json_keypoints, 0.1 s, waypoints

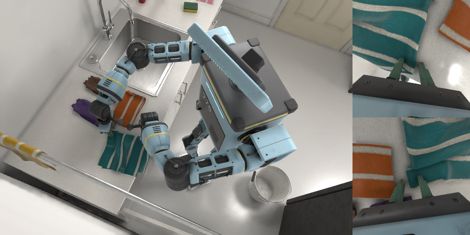R 530 -158 925, -8 12 -99, 42 91 7, 35. L 380 -67 925, 14 -1 -99, -45 -89 -6, 40. Base. Camera 472 400 2173, -21 -38 -90, -94 34 7
{"right": {"points": [540.1, -171.9, 1043.8, 518.9, -182.7, 922.9, 542.0, -132.6, 927.1]}, "left": {"points": [363.2, -66.4, 1043.4, 367.0, -94.0, 923.0, 394.0, -40.9, 926.4]}, "base": [0.0, 0.0, 0.000]}

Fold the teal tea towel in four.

{"right": {"points": [540.9, -172.6, 1039.8, 520.4, -179.7, 919.1, 541.6, -134.3, 923.3]}, "left": {"points": [362.9, -68.0, 1036.7, 368.5, -91.4, 916.1, 393.4, -44.0, 920.0]}, "base": [0.1, 0.1, 0.000]}
